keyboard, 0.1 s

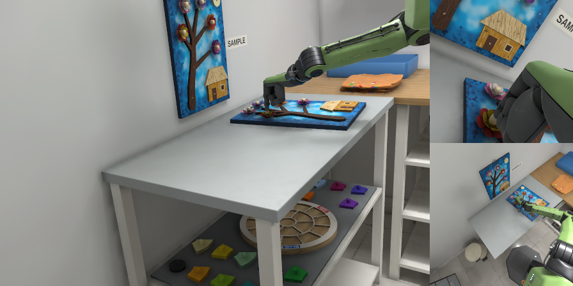R 142 329 1285, -27 94 20, -54 -32 77, 0, tips 21 44 80, 17 50 125, 6 44 74, -10 40 66. Base. Camera 379, -3 32 95, 100 10 0

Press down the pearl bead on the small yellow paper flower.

> a6 r11 w1 i1 q1 j1
